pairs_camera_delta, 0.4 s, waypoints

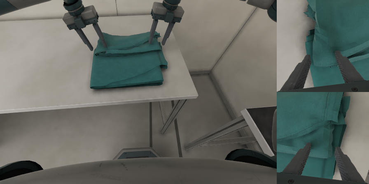R 98 -265 645, -19 54 82, 98 1 21, 62. L -205 -234 624, 21 51 84, 97 -19 -12, 63. Base. Head -3 57. Camera 493, 0 -54 -84

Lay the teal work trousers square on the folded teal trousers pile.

R: position x=+0 y=+10 z=+15 rotation rx=+0.0 ry=-0.1 rz=+0.0 | L: position x=+0 y=+11 z=+15 rotation rx=-0.2 ry=+0.0 rz=+0.0 | head pan=-0.2 tilt=+0.0
